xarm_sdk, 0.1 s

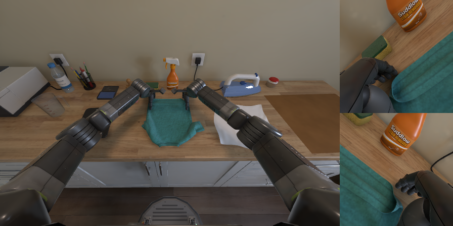R 661 -101 926, 3 1 -100, 100 7 3, 88, tips 14 -5 124, 21 98 126, 4 98 125, -12 99 122, -28 99 105. L 662 112 926, 4 -1 -100, -100 8 -4, 87, tips 14 4 125, 21 -98 126, 4 -99 125, -13 -98 122, -28 -99 105. Base. Head 0 48. Camera 71 0 1479, 67 0 -74, 0 -100 0
right.set_servo_cartesian([661.2, -100.5, 926.4, 178.2, -0.3, 94.2])
right.set_gripper_position(778)
right.move_thumb(14.5, -4.7, 124.4)
right.move_index(20.9, 98.2, 125.5)
right.move_middle(3.9, 98.2, 125.4)
right.move_ring(-12.1, 99.0, 122.1)
right.move_little(-28.0, 98.9, 105.2)
left.set_servo_cartesian([662.2, 111.9, 926.2, -177.9, -0.3, -94.3])
left.set_gripper_position(771)
left.move_thumb(14.3, 3.6, 124.6)
left.move_index(21.0, -98.2, 125.6)
left.move_middle(3.9, -98.8, 125.0)
left.move_ring(-12.6, -98.2, 122.1)
left.move_little(-28.1, -98.6, 105.4)
base.move(0.0, 0.0, 0.0)
head.move(-0.1, 47.9)

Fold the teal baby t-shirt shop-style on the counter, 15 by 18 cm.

right.set_servo_cartesian([664.3, -101.5, 924.0, 178.2, -0.2, 94.2])
right.set_gripper_position(734)
right.move_thumb(15.4, 0.5, 125.2)
right.move_index(20.8, 98.1, 125.6)
right.move_middle(3.9, 98.4, 125.4)
right.move_ring(-12.1, 99.2, 122.1)
right.move_little(-27.8, 99.2, 105.6)
left.set_servo_cartesian([665.3, 111.9, 923.9, -178.0, -0.3, -94.3])
left.set_gripper_position(724)
left.move_thumb(15.4, -1.6, 125.1)
left.move_index(21.0, -98.1, 125.6)
left.move_middle(3.8, -98.6, 125.0)
left.move_ring(-12.5, -98.5, 122.0)
left.move_little(-28.2, -98.8, 105.0)
base.move(0.1, -0.1, 0.0)
head.move(-0.3, 47.8)
